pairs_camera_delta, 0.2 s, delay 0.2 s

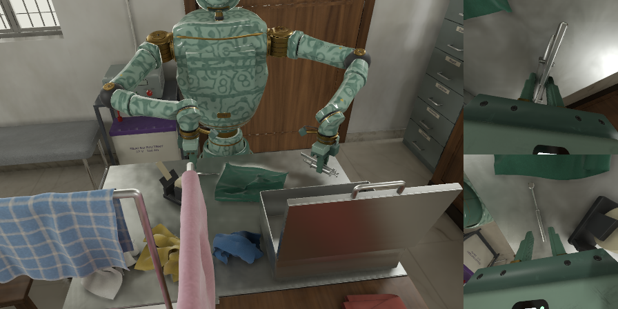R -139 31 1165, 3 81 59, 3 59 -81, 30. L 328 47 1161, 4 81 59, 67 -46 59, 22. Base. Camera 769, -3 -81 -59

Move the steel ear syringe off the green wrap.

R: position x=+0 y=+0 z=+0 | L: position x=+0 y=+10 z=+7 grip=-22
